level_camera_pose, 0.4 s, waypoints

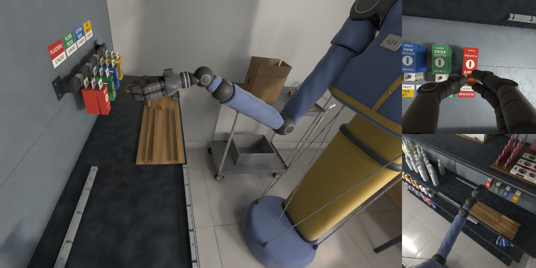R -201 335 630, -95 22 -21, 21 -1 -98, 8, tips 0 -15 175, 15 14 177, -15 17 177. Base. Camera 583, 9 63 77, 99 -14 0
R450584408405522479521499402008t500500500i500500500m500500500 B500500500

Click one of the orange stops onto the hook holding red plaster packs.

R440580405402499478522500402000t500515493i500489496m500486495
